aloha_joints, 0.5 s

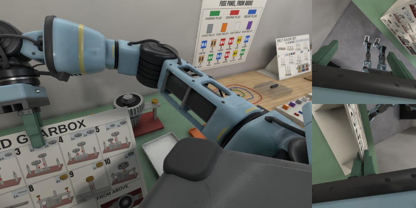R joints 124 24 -84 76 -53 103 0, 487 -90 242, -42 26 -87, -75 45 49, 3. L joints 4 144 44 95 141 -94 38, 426 260 399, 0 0 -100, 0 -100 0, 110. Torso joints 430. Base. Head -54 36. Camera 153 -71 495, 48 -65 -58, -81 -59 0
[0.077, 2.513, 0.763, 1.657, 2.453, -1.644, 0.655, 1.00, 2.160, 0.427, -1.473, 1.320, -0.933, 1.796, -0.005, 0.02, 0.430, 0.000, 0.000, 0.000, -0.937, 0.624]

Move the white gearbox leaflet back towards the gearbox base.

[0.077, 2.512, 0.763, 1.657, 2.453, -1.644, 0.655, 1.00, 2.155, 0.426, -1.471, 1.315, -0.931, 1.799, -0.007, 0.00, 0.430, 0.000, 0.000, 0.000, -0.936, 0.624]
